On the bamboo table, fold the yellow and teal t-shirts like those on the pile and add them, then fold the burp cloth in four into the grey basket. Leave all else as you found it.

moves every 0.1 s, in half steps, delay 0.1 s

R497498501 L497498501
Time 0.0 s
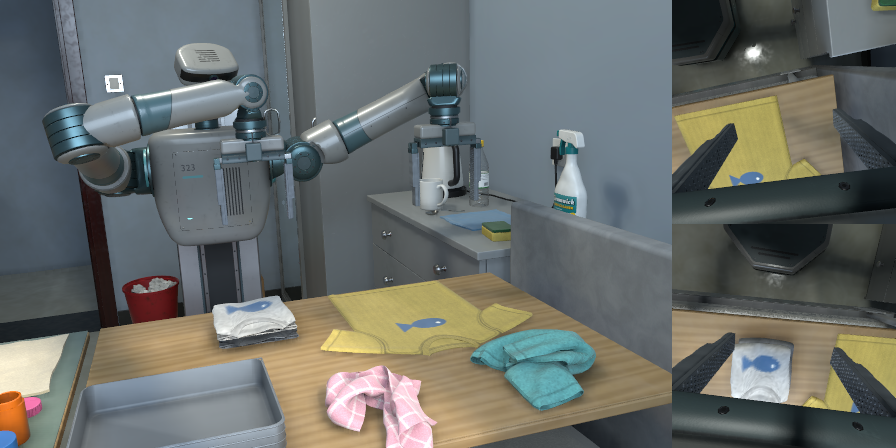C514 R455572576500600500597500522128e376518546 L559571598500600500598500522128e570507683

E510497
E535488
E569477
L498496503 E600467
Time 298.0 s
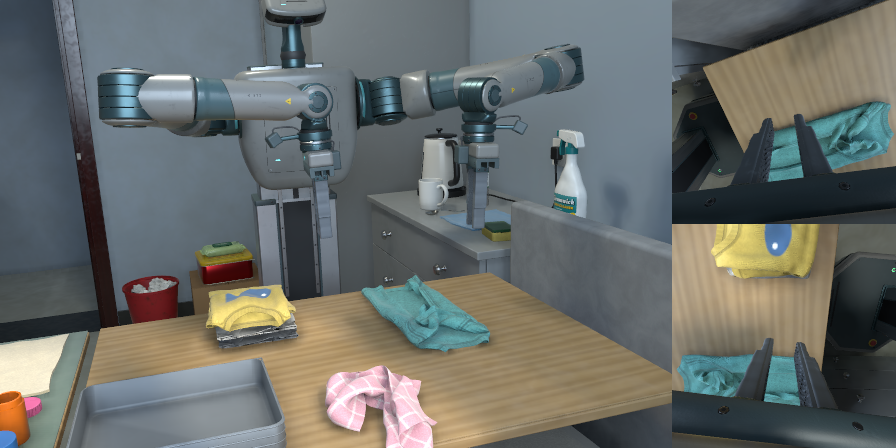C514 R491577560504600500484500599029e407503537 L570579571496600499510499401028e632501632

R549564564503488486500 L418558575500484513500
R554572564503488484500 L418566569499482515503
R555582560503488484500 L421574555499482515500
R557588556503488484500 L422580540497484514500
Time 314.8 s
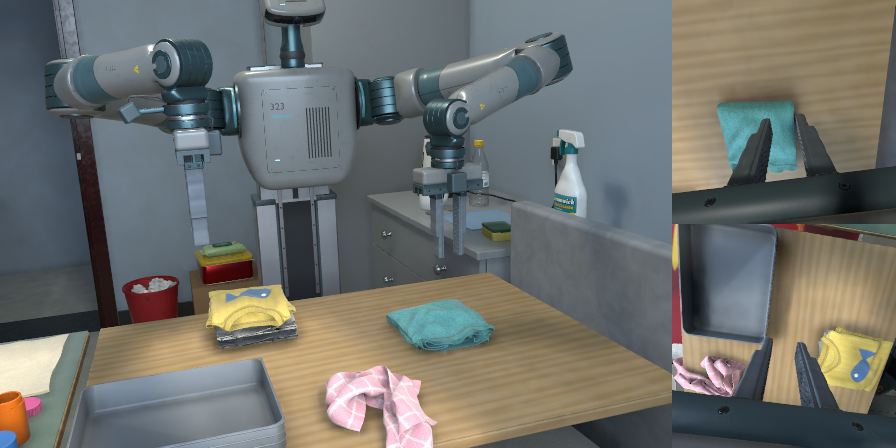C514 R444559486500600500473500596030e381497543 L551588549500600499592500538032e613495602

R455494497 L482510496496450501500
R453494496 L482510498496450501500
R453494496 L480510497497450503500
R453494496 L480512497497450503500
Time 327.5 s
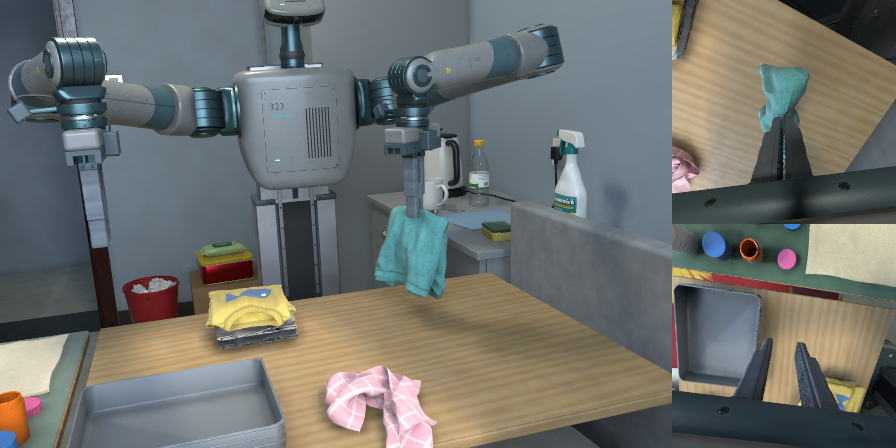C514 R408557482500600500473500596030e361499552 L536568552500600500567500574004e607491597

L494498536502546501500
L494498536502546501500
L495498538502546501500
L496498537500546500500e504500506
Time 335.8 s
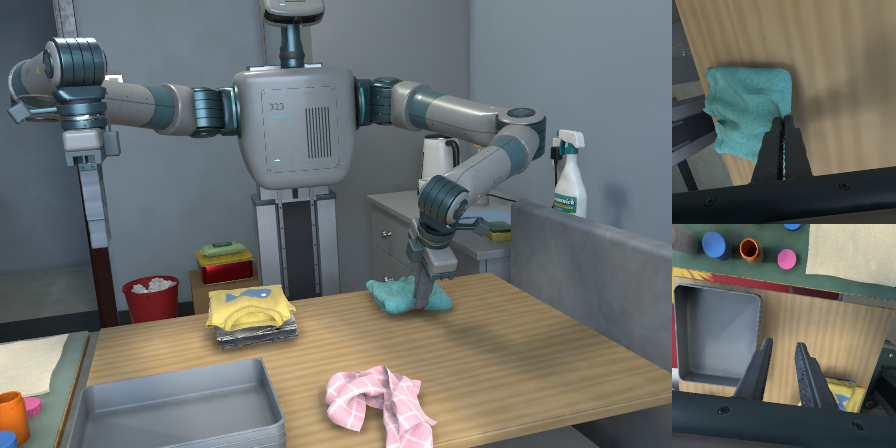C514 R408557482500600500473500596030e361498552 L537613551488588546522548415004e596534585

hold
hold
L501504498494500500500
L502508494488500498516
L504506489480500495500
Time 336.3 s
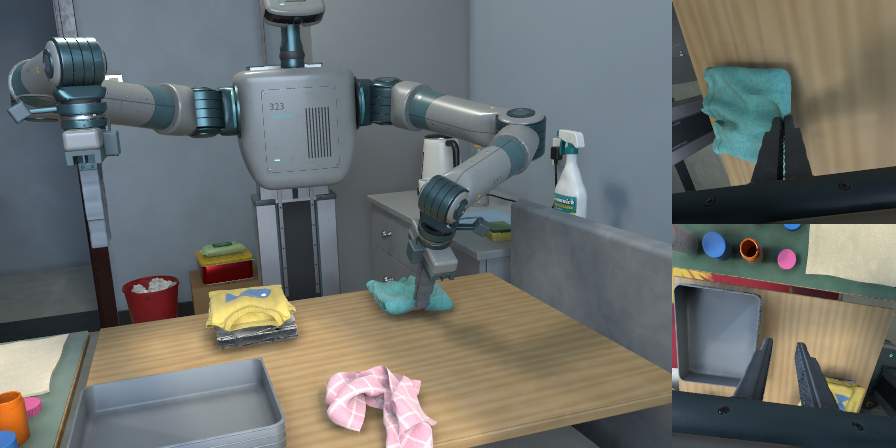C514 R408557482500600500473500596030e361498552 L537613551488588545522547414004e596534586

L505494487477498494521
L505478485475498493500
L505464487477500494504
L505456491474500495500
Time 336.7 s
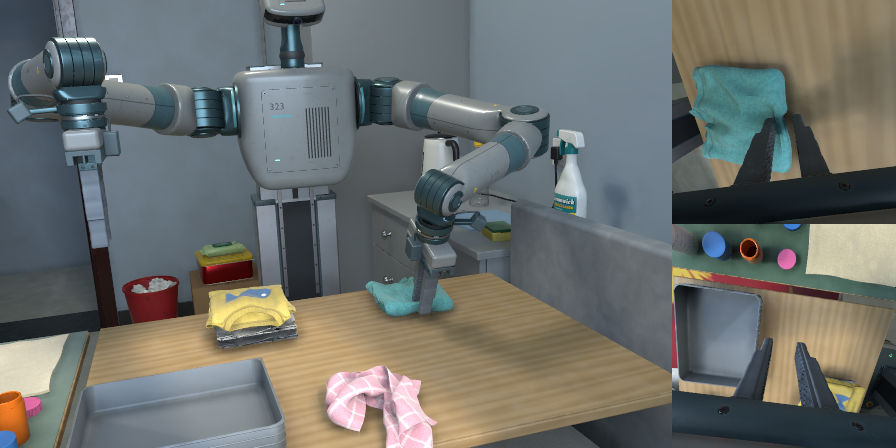C514 R408557482500600500473500596030e361498552 L537614549490593536523538410025e599532587

L505454498474500495500
L508460501477500494500
L506466502482500496500
hold
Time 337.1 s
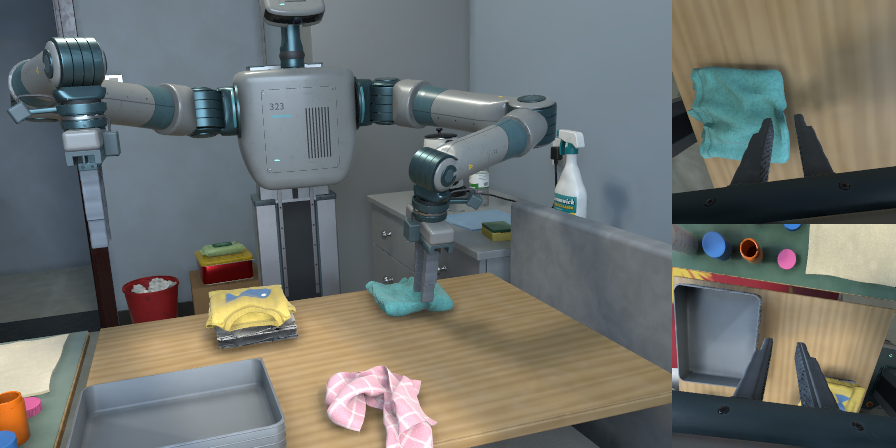C514 R408557482500600500473500596030e361498552 L538607547494598521525522406029e604527590

hold
L501496503498500499500
hold
L501498503
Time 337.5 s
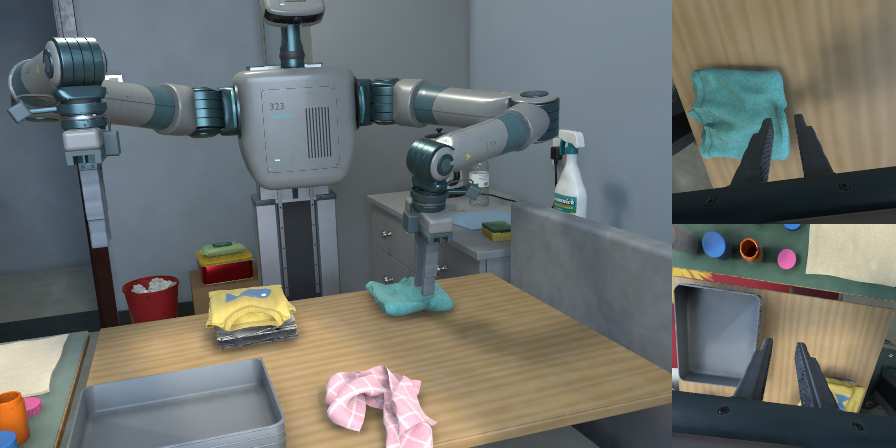C514 R408557482500600500473500596030e361498552 L539605547495598517525518405029e605525591

hold
R502498505
R519498513 L503498503
R540500525501502498500 L505496504497502501500
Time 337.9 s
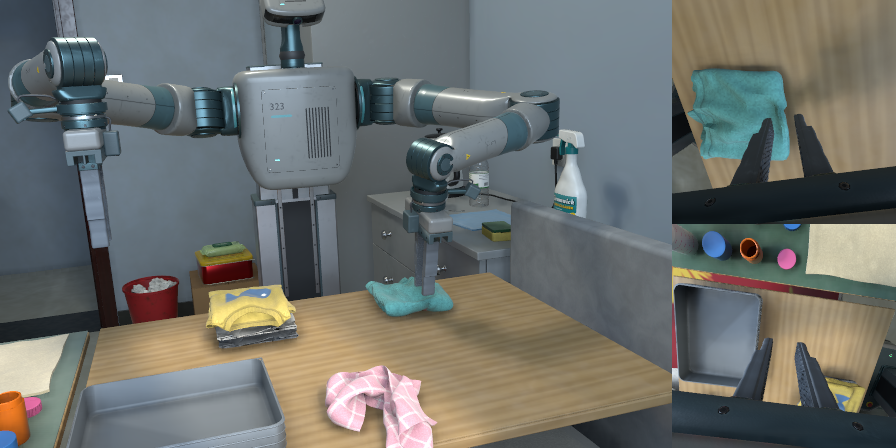C514 R408557482500600500473500596030e361498552 L539604547495598517525517405029e605525592

R572502542 L509496505495502502500e511496510
R596506557501502496500 L511494506492502504500e516490514
R612510567501504496500 L512494508490502503500e517496517
R619514572501504496500 L512494508490502503503e521498520
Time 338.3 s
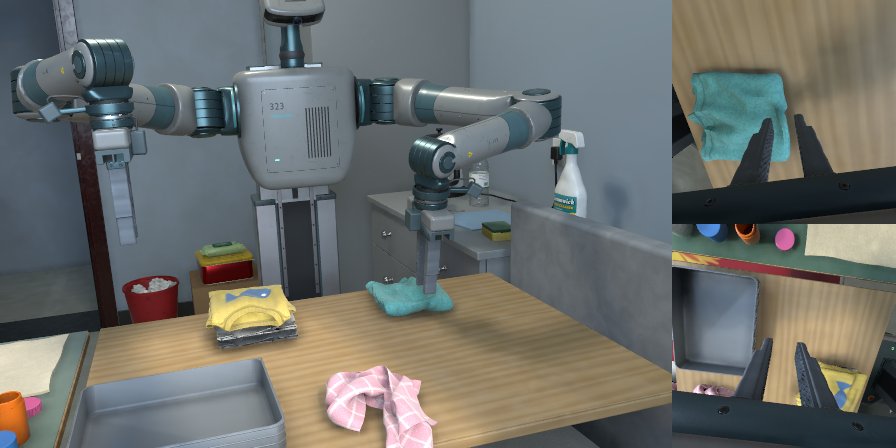C514 R419557488501600501474500596030e362498552 L540604547494599514524515404029e607524593

R621516572502504494500 L512494508490502503500
R620520574502504494500e540506478 L512496508490502503500
R619524572502504494500e544504477 L513496507490504503500
R619528572502504494500e549506475 L512496508490504503500
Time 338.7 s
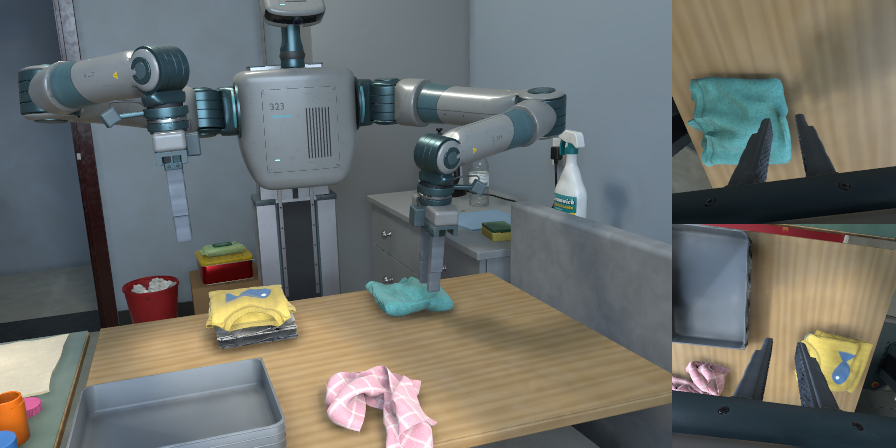C514 R438561499503600501476500597030e366499549 L542603548493599509523510403032e610524597

R617530571500504494500e554512473 L514496509492504504500
R617532571500504494500e559514472 L512496508490502503500
R617534571502504494500e565512472 L512496508490502503500
R615536570502504494500 L512496508490502503500
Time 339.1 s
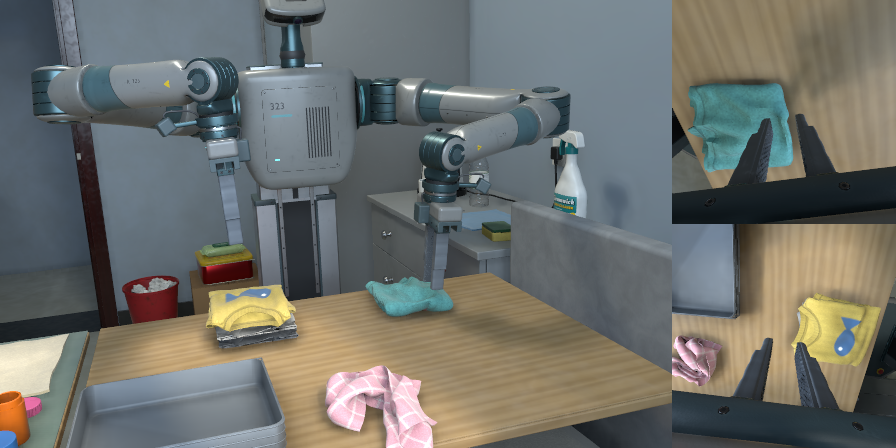C514 R455565509506600501478500598030e374500545 L544603549492600505521507402032e614523600

R616538569502504494500 L510496508490504503500
R616540569502504494500 L510498508490504503500
R616542569501504492500 L509498510
R613544570e583528476 L509500510494502504500
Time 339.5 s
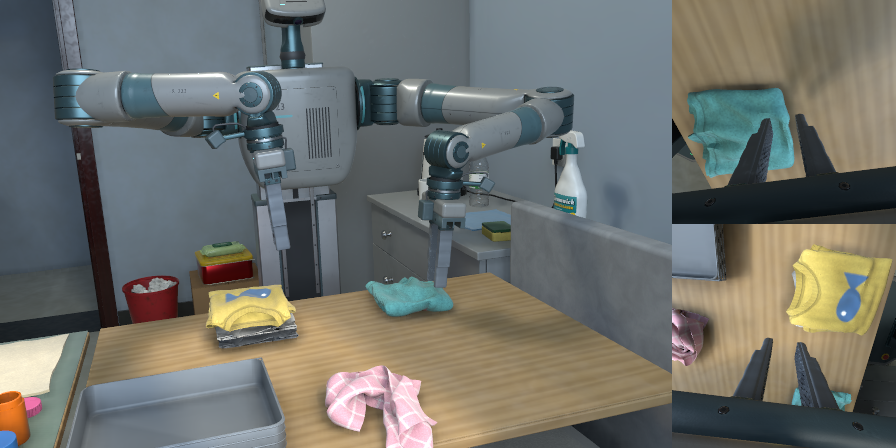C514 R475572521508600502481500598030e385502541 L546603550490600499519501402032e617524604

R612548567501502492500e586524479 L510498508
R609554568503500492500 L509498510498500506500
R606560565503500492500 L507498509
R604564565 L507500509501500504500
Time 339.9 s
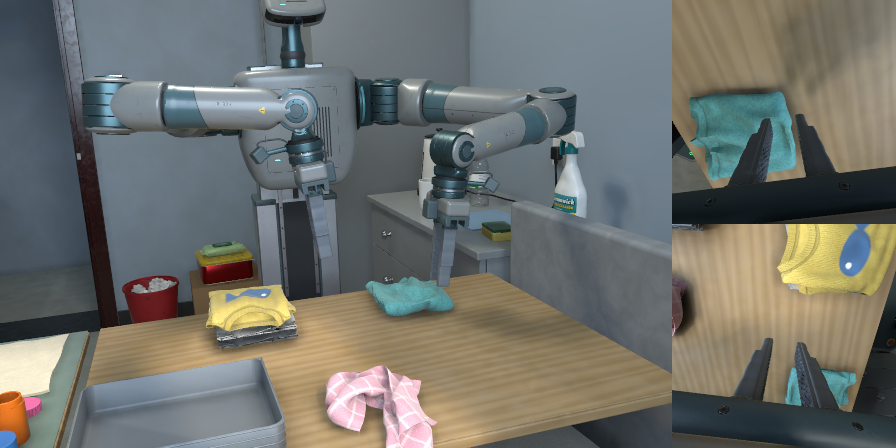C514 R493580531512599502482500598030e399506537 L547603552488599497518500402032e619524608

R603570562500500494500 L508500507501500504500
R601572561501500492500 L508500507498500506500
R599576561501500492500 L508498507
R594576557501500492500e588558504 L506498508499500504500
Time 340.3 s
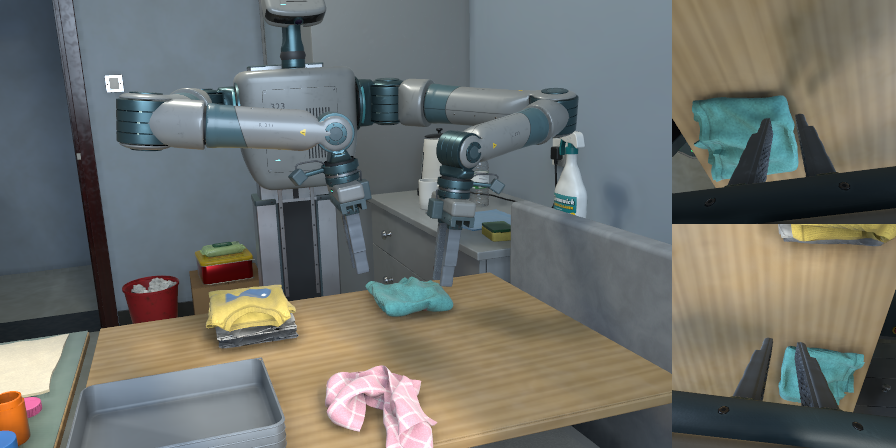C514 R508590540514599503482500598030e414513536 L549603552486599498518500402032e621525610

R580566550e576550506 L504498508499500504500
R563554539499500496500e561538507 L502500505
R537532526499500496500
R519516513
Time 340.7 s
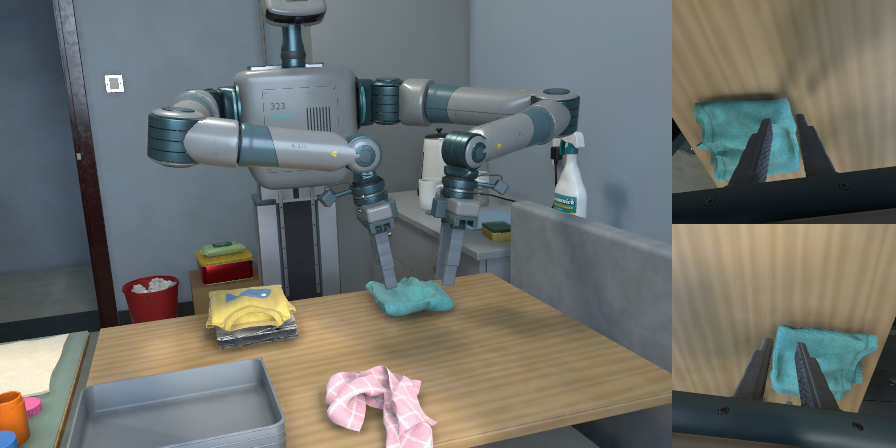C514 R523602548517598504482500598030e427521536 L550603553483599497518500402032e623525613

hold
hold
hold
L499498502
hold
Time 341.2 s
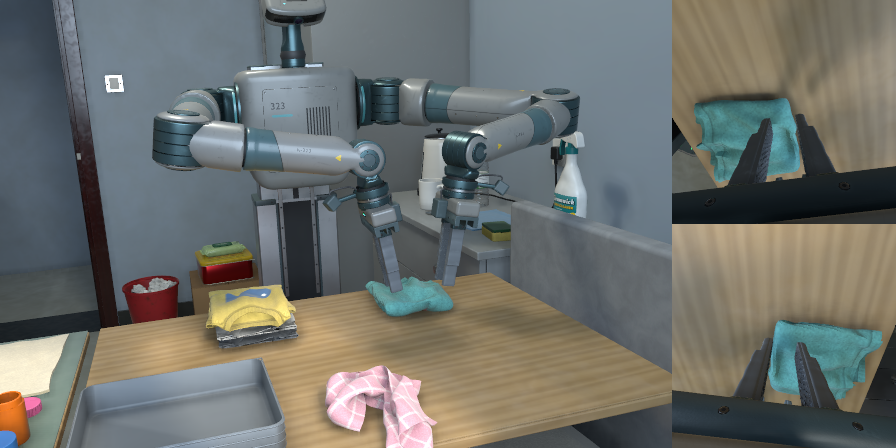C514 R524604549519598503482500598030e429523537 L550604553483598497518500402032e623525613

hold
R496498501
R494498500 L496498501
hold
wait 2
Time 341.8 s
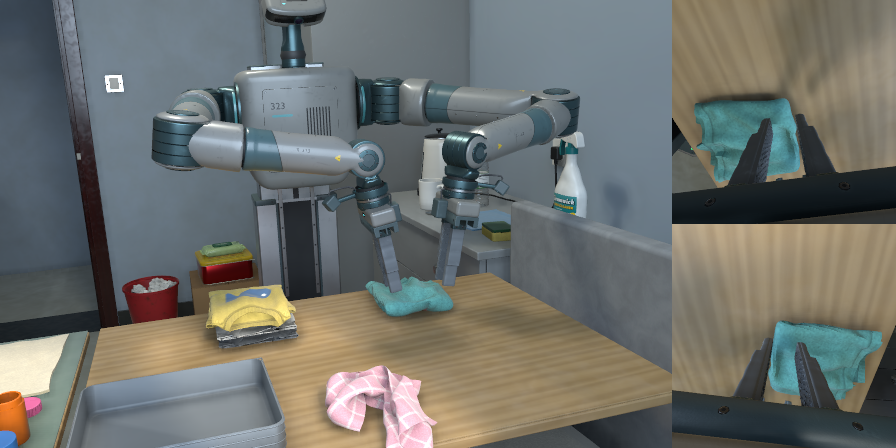C514 R524604549519598503482500598030e428523537 L550604554483598497518500402032e623525613

hold
R498506499500498500500 L497506501500498500500
R499516497 L496514501
R499530496500496500500 L494528500502496501500
R500540494500494500500 L494538500500494500500
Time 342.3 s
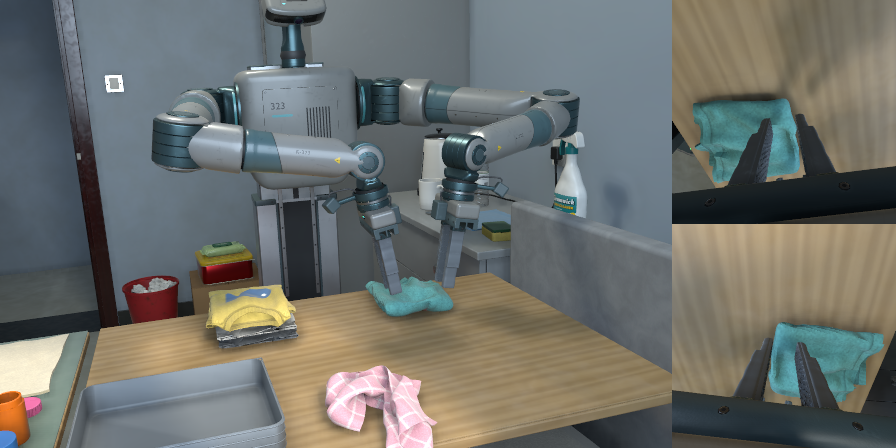C514 R524605549518598504481500598030e428523537 L550605553483598497519500402032e623525613

R499546496 L493546502
R499548497 L494550504500496500500
R499542502 L496544505
R499534504 L497534503
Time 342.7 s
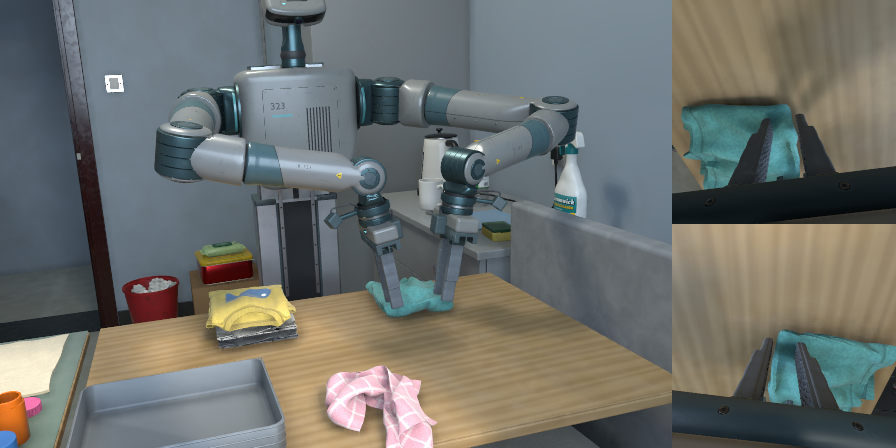C514 R524613548518598504478500598030e429528537 L549612553483598497522500402032e622529613

L499520502
R497510501
hold
hold
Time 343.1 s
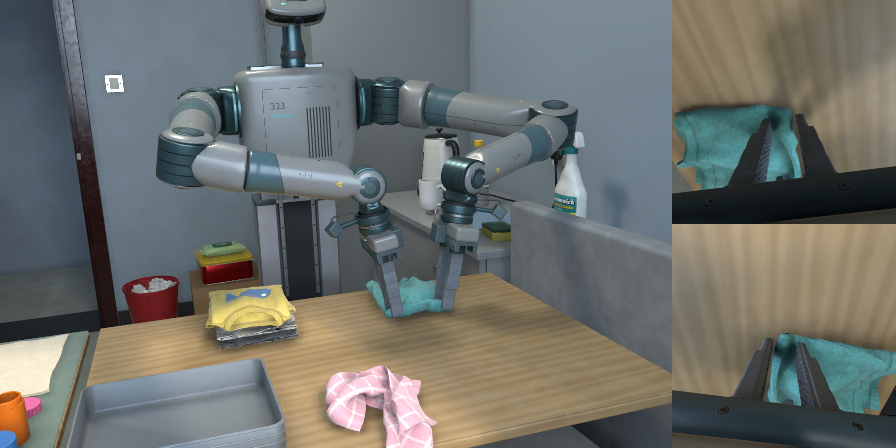C514 R524616548518598504478500598030e429531538 L549616553483598497522500402031e622532613

R497500501
hold
hold
L497500501
R497500501
R499502502 L497502501
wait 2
L497502501
hold
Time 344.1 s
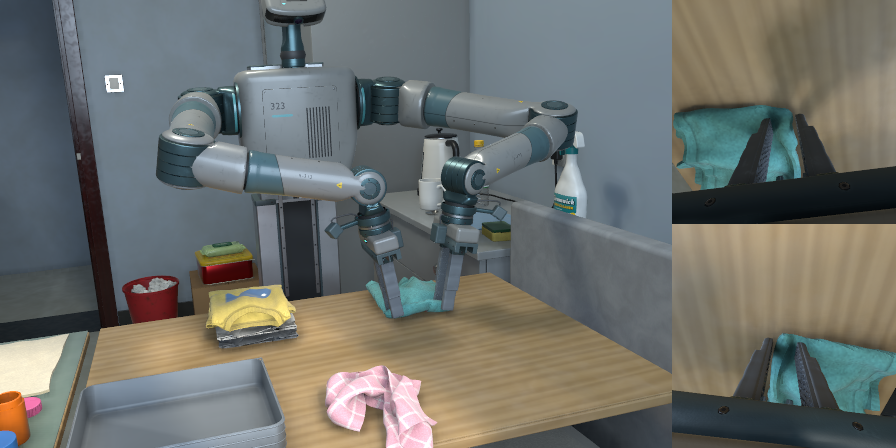C514 R524616548518598504478500598030e429531538 L549616553483598497522501402031e622532613

R497502501
hold
L497502503
R499500502500498500497 L497502503500500500496
R499500504
R498500506500500500495 L498502506500500500494
R498502506
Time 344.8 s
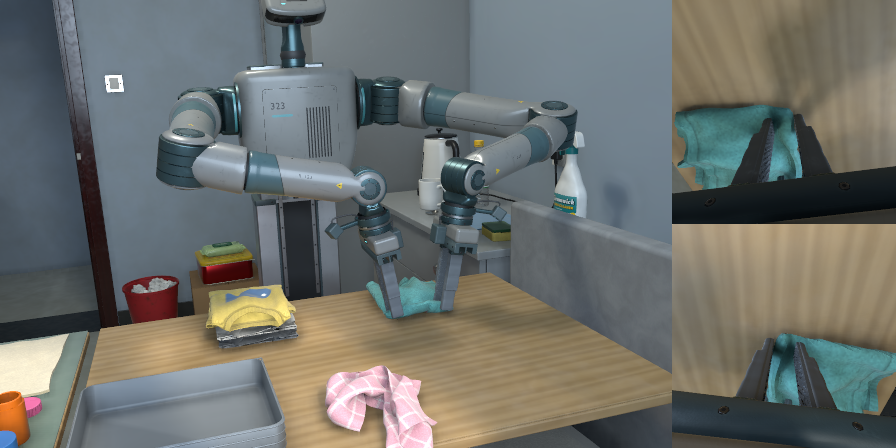C514 R524616548518598505478500598027e429531538 L549617554483598497522501402028e621532612

R496502505498500499494 L498502506498500499495
R496502505 L496502505
R498500506498500499495 L495502507500500500495
R497502508500500500500
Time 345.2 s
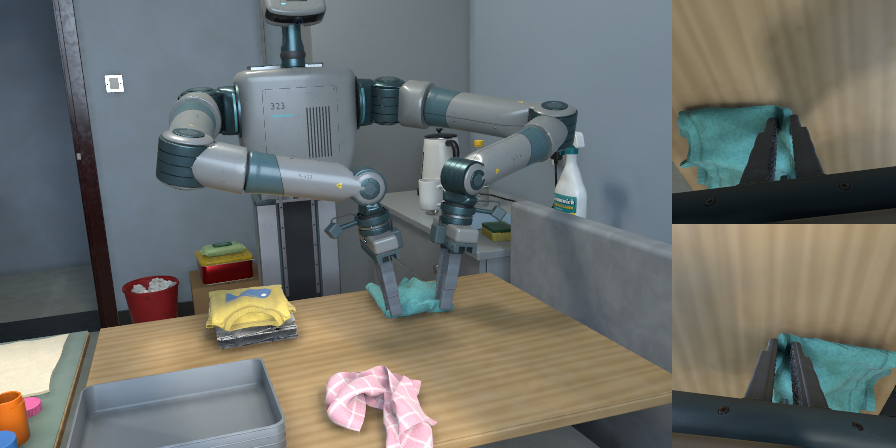C514 R524617549518598504478500598017e429531538 L549617554482598497522500402017e622532613

R498502506500500500496 L497502508501500498496
R497502508 L497504508
R497502508501500498497 L497504509500500500496
R497502508 L497502509500500500500
